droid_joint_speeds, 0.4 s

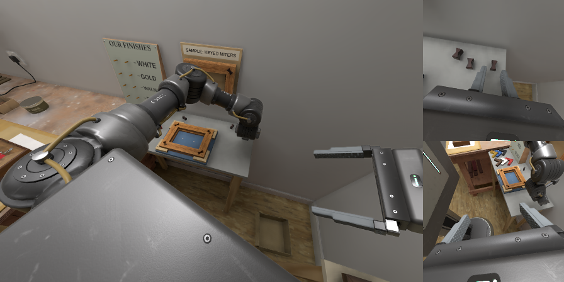R joints 128 49 -113 144 -20 15 -86, 326 -74 343, -8 79 -61, 97 21 14, 110. L joints 85 18 -107 94 -69 -49 -4, 642 163 52, 66 13 -74, 20 -98 0, 31. Torso joints 779. Camera 113 43 609, 52 34 -78, 55 -83 0

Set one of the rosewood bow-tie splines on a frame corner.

[0.00, -0.01, 0.00, 0.01, 0.00, -0.01, 0.01, 0.00, -0.10, 0.01, -0.09, -0.30, 0.48, 0.05, -0.48, 0.72, 0.000]
